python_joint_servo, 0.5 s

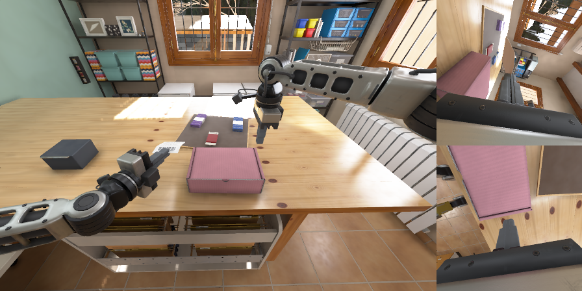R joints 100 27 -95 76 -82 91 -41, 526 -136 161, 0 0 -100, 100 0 0, 0. L joints 51 68 -82 136 150 48 -171, 462 159 158, 93 -35 -11, 12 0 99, 0. Torso joints 484. Base. Head 0 38. Camera 126 0 450, 79 0 -62, 0 -100 0
right.servo_j([1.737, 0.468, -1.665, 1.322, -1.423, 1.591, -0.723])
right.gripper.move(0.000)
left.servo_j([0.897, 1.186, -1.440, 2.371, 2.619, 0.845, -2.985])
left.gripper.move(0.000)
torso.move(0.484)
base.move(0.000, 0.000, 0.000)
head.move(0.000, 0.664)

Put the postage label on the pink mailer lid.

right.servo_j([1.734, 0.469, -1.665, 1.322, -1.424, 1.588, -0.723])
left.servo_j([1.228, 0.668, -1.814, 2.267, 2.710, 1.291, -2.964])
torso.move(0.485)
